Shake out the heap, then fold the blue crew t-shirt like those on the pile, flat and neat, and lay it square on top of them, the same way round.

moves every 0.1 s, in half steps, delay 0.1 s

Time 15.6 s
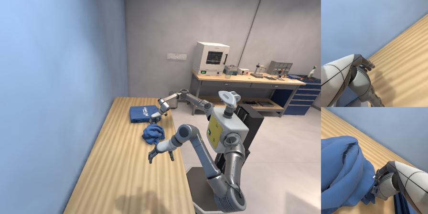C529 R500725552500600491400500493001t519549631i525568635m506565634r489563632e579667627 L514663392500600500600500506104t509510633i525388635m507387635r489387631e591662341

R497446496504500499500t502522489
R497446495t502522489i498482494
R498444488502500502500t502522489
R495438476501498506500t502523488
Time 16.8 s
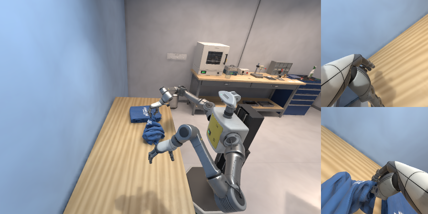C529 R494685535485599493402485488000t519551631i526567635m506564634r489562632e568654618 L514663392500600500600500506104t509510633i525388635m507387635r489387631e591662341

R495430462500496512500t502522489i496482493r500499500
R495430462498496513500t502522489
R495428462498496513500t502522489
R493428463500496512500t502522489m500494498
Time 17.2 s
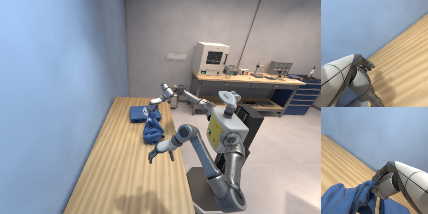C529 R492670527478597492404477485000t519551631i525568635m506564634r489561632e563649613 L514663392500600500600500506104t509510633i525388635m507387635r489387631e591662341

R493430465500496512500t502522489
R495430462500494510500t502522489i498481493
R495428464500496510500t502522488m500493497
R495430464500496512500t502522488
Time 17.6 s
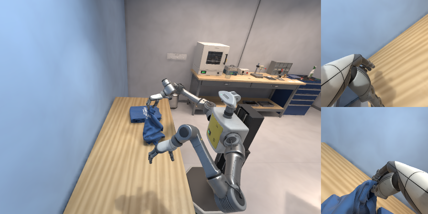C529 R490658520472596492406471482000t519552631i526568636m506563634r489561632e559645608 L514663392500600500600500506104t509510633i525388635m507387635r489387631e591662341

R493430463498496513500t502522488
R493430463498496513500t502522488
R493428465500496512500t502522489
R495428464500496512500t502522489
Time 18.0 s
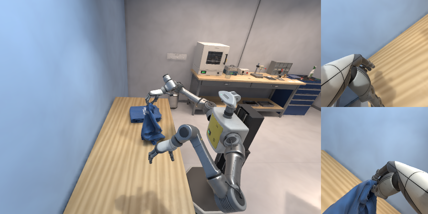C529 R488641512463593491410462480000t519552631i526568636m506563634r489561632e554637599 L514663392500600500600500506104t509510633i525388635m507387635r489387631e591662341

R496440470500496510500t502522489
R499466484499498506500t502522488r500499500
Rt502522488i496480493
Rt502522488
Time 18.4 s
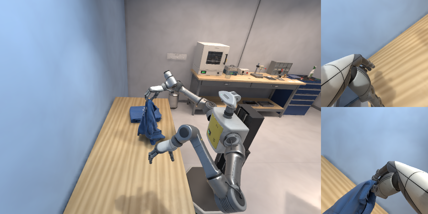C529 R487633507459591490412458478000t519552631i526568636m506564634r489561632e552634595 L514663392500600500600500506104t509510633i525388635m507387635r489387631e591662341

Rt502522488
Rt502522488
Rt502522488
R505498503t502522488
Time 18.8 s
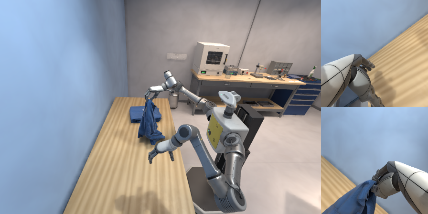C529 R487634507459591490412458478000t519552631i525568636m506563634r489561632e552634595 L514663392500600500600500506104t509510633i525388635m507387635r489387631e591662341

Rt502522488
Rt502522488
Rt502522488
Rt502522488
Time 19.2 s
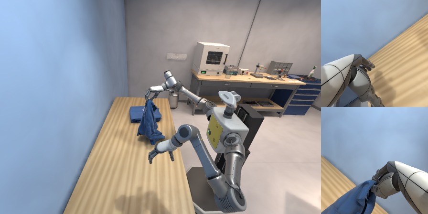C529 R487634508459591490412458478000t519552631i525568636m506563634r489561632e552634595 L514663392500600500600500506104t509510633i525388635m507387635r489387631e591662341

Rt502522488
Rt502522488
R502494502t502522488 L502496502
R502488502t502522488e498492498 L502490502e496494503
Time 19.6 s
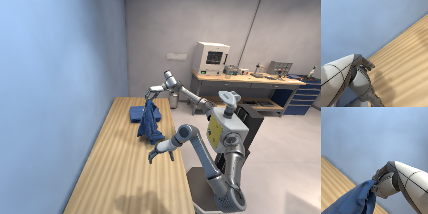C529 R487633508459591490412458478000t519552631i525568636m506563634r489561632e552634595 L514663392500600500600500506104t509510633i525388635m507387635r489387631e591662341

R504482501t502522488e498484498 L502482502e496484503
R504474501t502522488e498478500 L502472502e496476501
R503468504t502522488e498472498 L504466501e496472503
R502458502t502522488e498464498 L502460502e496464503
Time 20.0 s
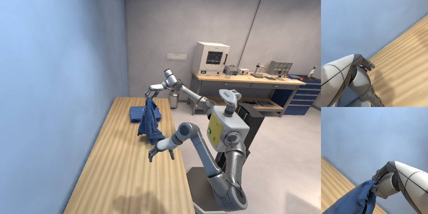C529 R487629508459591490412458478000t519552631i525568636m506563634r489561632e552629595 L514658392500600500600500506104t509510633i525388635m507387635r489387631e591657341

R502452502t502522488e498458498 L502454502e496458503
R502446502t502522488e497454496 L502446502e495452503
R502440502t502522488e499450496 L502440502e493450504
R504446501t502522488e499454496 L502446502e493456504
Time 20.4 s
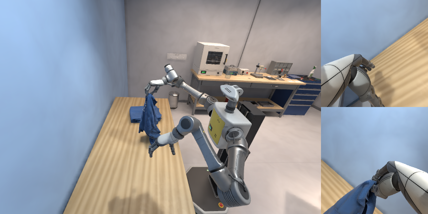C529 R487618507459591490412458478000t519552631i525568636m506563634r489561632e552619595 L514647392500600500600500506104t509510633i525388635m507387635r489387631e591647341

R504454501t502522488e498460498 L504454501e495460503
R502458502t502522488e498462498 L502456502e496460503
R502458502t502522488e498464498 L502458502e496462503
R503460504t502522488e498466498 L503460504e495464503
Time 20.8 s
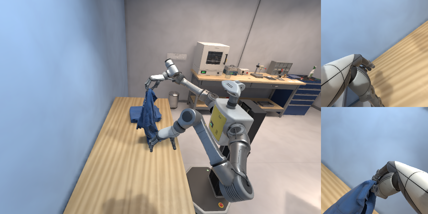C529 R487609507459591490412458478000t519552631i525568636m506563634r489561632e552610595 L514638392500600500600500506104t509510633i525388635m507387635r489387631e591638341

R502460502t502522488e498464498 L503460504e496464503
R502460502t502522488e498462498 L502460502e496464503
R504454501t502522488e498460498 L504456501e496462503
R505454503t502522488e498460498 L504456501e496460503
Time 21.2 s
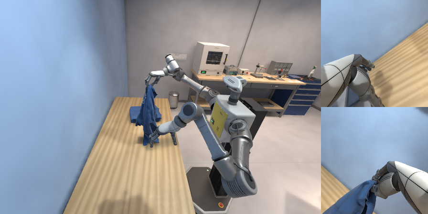C529 R487601507459591490412458478000t519552631i525568636m506563634r489561632e552602595 L514630392500600500600500506104t509510633i525388635m507387635r489387631e591630341

R504456501t502522488e498460498 L502456502e496460503
R502454502t502522488e497460496 L502454502e495460503
R502458502t502522488e497462496 L502458502e495462503
R503460504t502522488e498464498 L502460502e495464503
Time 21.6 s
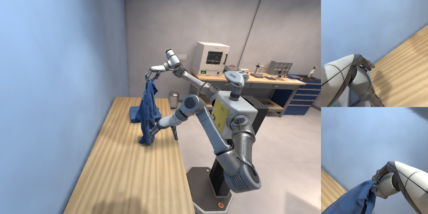C529 R487592507459591490412458478000t519552631i525568636m506563634r489561632e552593595 L514621392500600500600500506104t509510633i525388635m507387635r489387631e591621341

R503460504t502522488e498464498 L502460502e496462503
R502456502t502522488e497462496 L503456504e495462503
R504456501t502522488e497462496 L504456501e495462503
R504456501t502522488e497464496 L504458501e495464503
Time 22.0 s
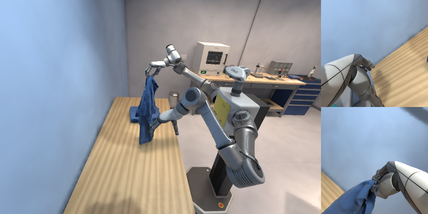C529 R487584508459591490412458478000t519552631i525568636m506563634r489561632e552585595 L514613392500600500600500506104t509510633i525388635m507387635r489387631e591613341

R504460501t502522488e498466498 L502462502e496466503
R502462502t502522488e498466498 L502462502e495466503
R502462502t502522488e498466498 L502460502e495466503
R503464504t502522488e498468498 L502464502e496466503
